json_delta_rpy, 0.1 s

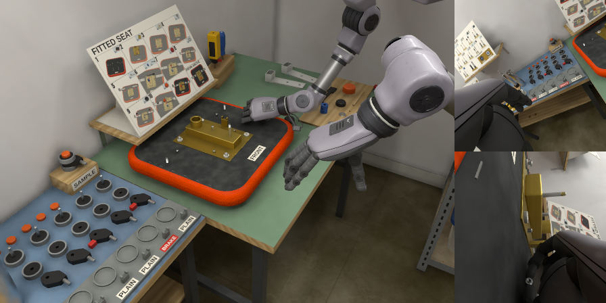R 244 -350 57, 15 -78 -61, 97 -2 25, 1, tips 15 35 108, 22 57 110, 5 44 72, -11 40 64, -27 38 58. L 475 325 399, 6 6 -100, -74 67 0, 96, tips 15 12 123, 26 -105 124, 5 -106 125, -16 -106 122, -40 -102 103. Base. Camera 863 733 893, -35 -70 -62, -89 46 -3

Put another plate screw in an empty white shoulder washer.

{"right": {"position": {"x": 0.0, "y": 0.0, "z": 1.0}, "grip": 0.00}}
